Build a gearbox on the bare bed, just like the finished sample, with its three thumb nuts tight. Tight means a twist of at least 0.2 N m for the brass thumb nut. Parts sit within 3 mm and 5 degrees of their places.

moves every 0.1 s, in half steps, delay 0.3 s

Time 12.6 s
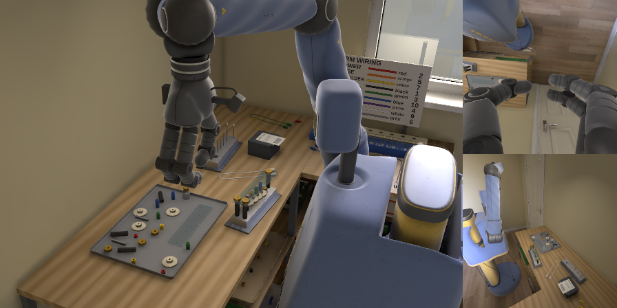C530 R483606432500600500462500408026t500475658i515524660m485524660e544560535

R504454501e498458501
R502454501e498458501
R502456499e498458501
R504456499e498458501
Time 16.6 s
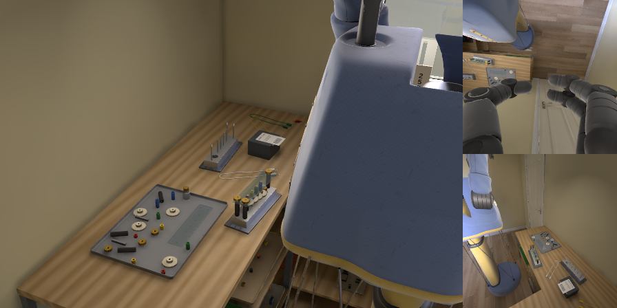C530 R483526432500600500462500408026t500475658i515524660m485524660e545478534

R501498502497508497500
R495500504497512497500
R493502504496518495500
R491504505493522492500
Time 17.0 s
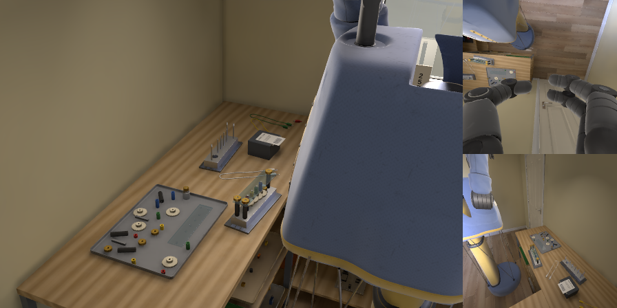C530 R483525433501600500460500408026t500475658i515524660m485524660e544478535

R487504506493526490500
R484506509493530490500
R482508510492536488500
R478508509492540486500
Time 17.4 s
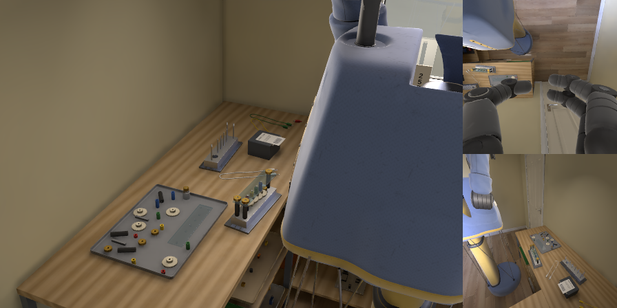C530 R481526433505600496450499413026t500475658i515524660m485524660e542479537

R472510512493544483500
R469512513492548481500
R465516515492552479500
R459518516493554477500
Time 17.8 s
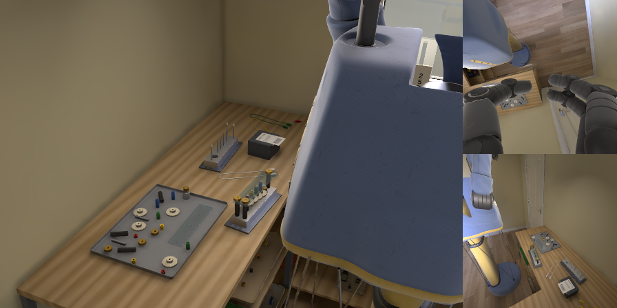C530 R476528436514598488427501432026t500475658i515524660m485524660e535480546

R455522517495558475500
R449526519496562472500
R446530522495564470500
R441536526497568470500
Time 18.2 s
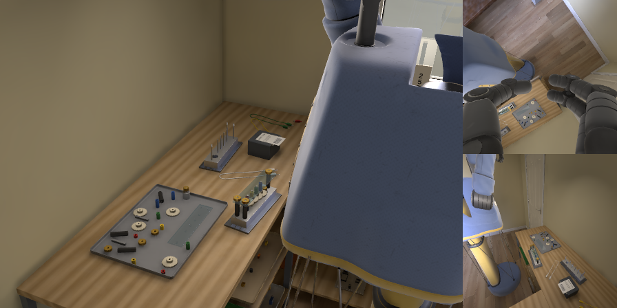C530 R468532439523594476408513464026t500475658i515524660m485524660e526483556

R436542529500570466500
R432546533502570464500
R429556536503572462500
R426564541507574460500
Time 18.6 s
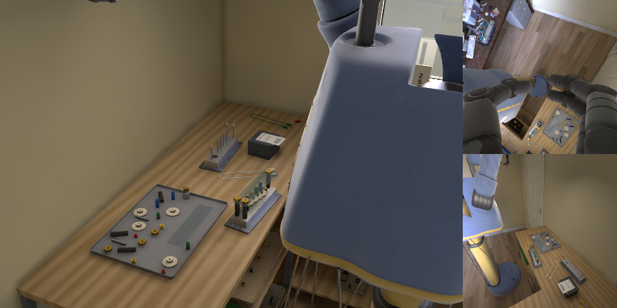C530 R457539443529589464405532503026t500475658i515524660m485524660e519487566

R428572544509576460500
R427580551510576457500
R429590555512576455500
R430600560514576454500
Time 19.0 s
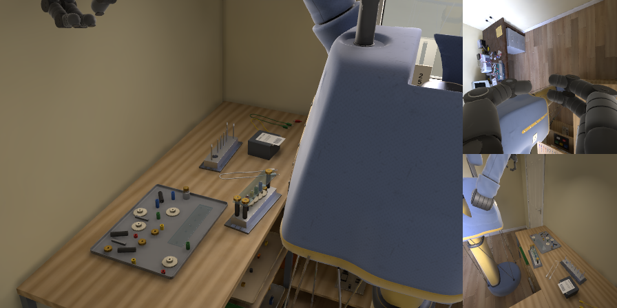C530 R439552452531580449438558554026t500475658i515524660m485524660e506497583

R434608565517576453500
R439616568519576453500e457562567
R439620570518576455500
R438628573518576455500
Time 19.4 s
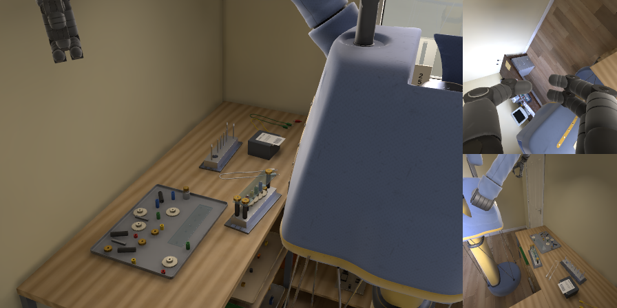C530 R426569463527576441490564576026t500475658i515524660m485524660e498505594

R440632578519578457500
R445638581521578458500
R452640585521576458500
R462644589522574460500e470578555
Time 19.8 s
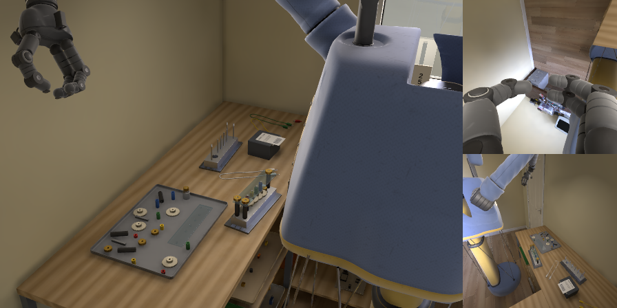C530 R410599480519575436560543568026t500475658i515524660m485524660e488523612

R473646591522572462500e474580554
R484648594524570462500e477576549
R495646595525566463500e481572543
R506642596526564467500e485572542
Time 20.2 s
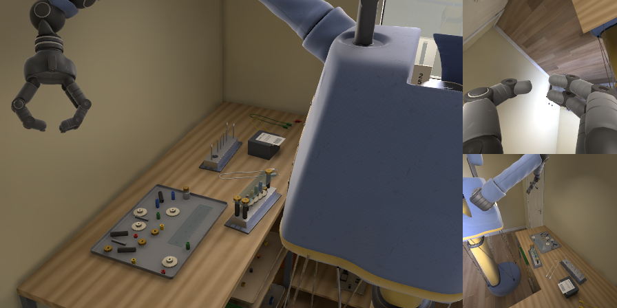C530 R401626497510579439593515533027t500475658i515524660m485524660e484535621

R516638595526562469500e487572539
R526632595527558471500e488570537
R529626591526556474500e491568532
R531618589526554476500e495564531
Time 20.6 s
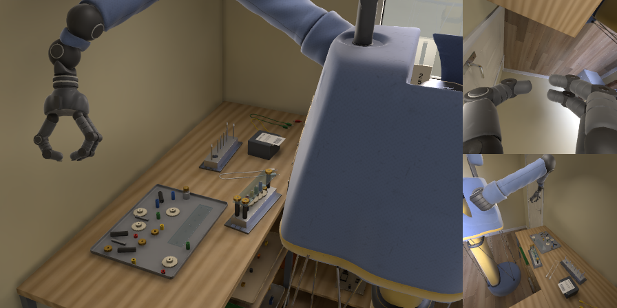C530 R400661521504587450596483479027t500475658i515524660m485524660e480555635

R526610588525552480500e493566527
R517600587525548486500e494560523
R513594586524546491500e499558523
R513584580524544495500e500554521
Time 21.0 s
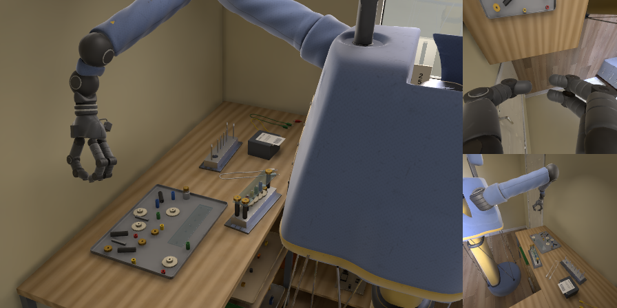C530 R406688542504593464575473439027t500475658i515524660m485524660e479569643

R514576575524540495500e499552519
R515566571522536496500e501546518
R517560564520532498500e503540516
R516552556516528499500e501536510
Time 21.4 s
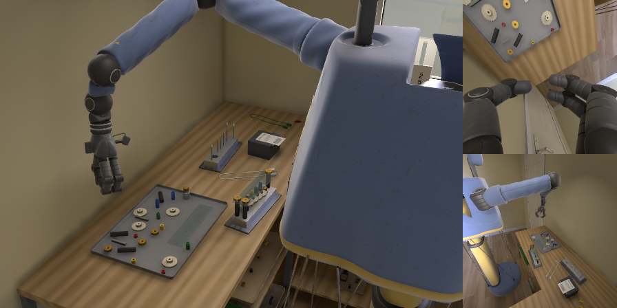C530 R409708561501598479548481414027t500475658i515524660m485524660e480580649

R518544547515524500500e504534513
R517536543515520500500e503530512
R515530535512516499500e500530506
R512524528510514499500
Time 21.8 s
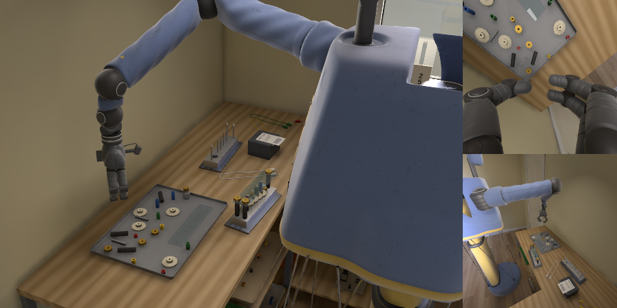C530 R412721575500600491527491404027t500475658i515524660m485524660e481588652

R510516518506510500500
R507510510504506501500
R504504505
hold
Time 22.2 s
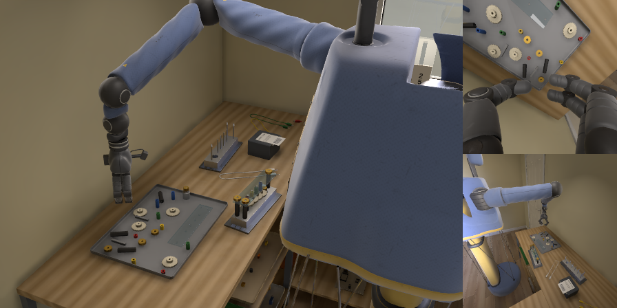C530 R415727582500600498516498401027t500475658i515524660m485524660e481592654

hold
hold
hold
R501496496
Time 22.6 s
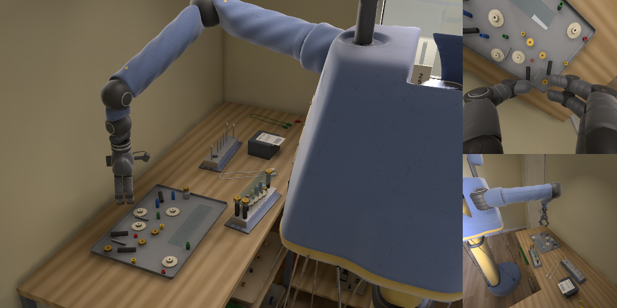C530 R416729584500600499513500401027t500475658i515524660m485524660e482593654

R500496494
R500496494
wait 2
R488498510t500501500i500499500m500499500
R473500523502502499500t500502500
